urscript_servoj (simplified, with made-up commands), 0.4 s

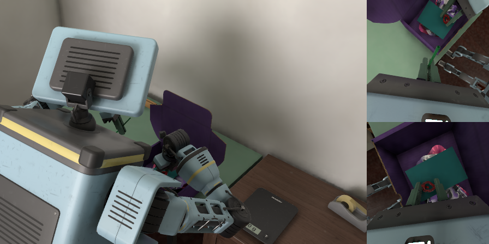R joints 80 29 -57 119 -118 93 3, 442 -51 68, 13 35 -93, 95 -32 1, 33. L joints 96 41 -50 126 -94 100 7, 428 130 194, 12 -32 -94, -94 -34 0, 4. Torso joints 376. Base. Camera -415 -618 1000, 72 41 -56, 52 -85 5
right: servoj([1.3916, 0.5060, -0.9969, 2.0854, -2.0617, 1.6213, 0.0459])
right: rq_move(180)
left: servoj([1.6717, 0.7158, -0.8700, 2.1989, -1.6364, 1.7425, 0.1276])
left: rq_move(245)
set_torso([0.376])
set_base([0.000, 0.000, 0.0000])

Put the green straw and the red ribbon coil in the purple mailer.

right: servoj([1.3804, 0.5087, -1.0033, 2.0810, -2.0742, 1.6092, 0.0387])
right: rq_move(129)
left: rq_move(239)
set_base([0.000, 0.000, 0.0001])
